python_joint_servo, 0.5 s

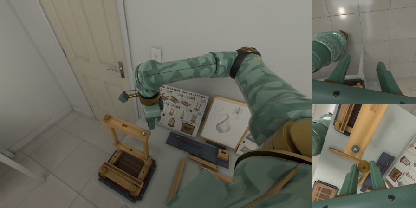R joints 92 53 -93 124 122 -106 -145, 369 -212 379, 0 0 -100, 93 -36 0, 24. L joints 50 80 -49 118 122 -114 -6, 354 402 368, -1 0 -100, 98 18 -1, 54. Torso joints 472. Base. Head -35 42. Camera 97 -47 766, 61 -43 -67, -57 -82 0
right.servo_j([1.609, 0.925, -1.623, 2.158, 2.127, -1.855, -2.523])
right.gripper.move(0.024)
left.servo_j([0.881, 1.392, -0.854, 2.059, 2.128, -1.995, -0.112])
left.gripper.move(0.054)
torso.move(0.472)
base.move(0.000, 0.000, 0.000)
head.move(-0.610, 0.733)

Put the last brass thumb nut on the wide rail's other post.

right.servo_j([1.601, 0.891, -1.612, 2.175, 2.131, -1.861, -2.573])
right.gripper.move(0.000)
left.servo_j([0.880, 1.392, -0.854, 2.057, 2.127, -1.993, -0.114])
head.move(-0.609, 0.733)
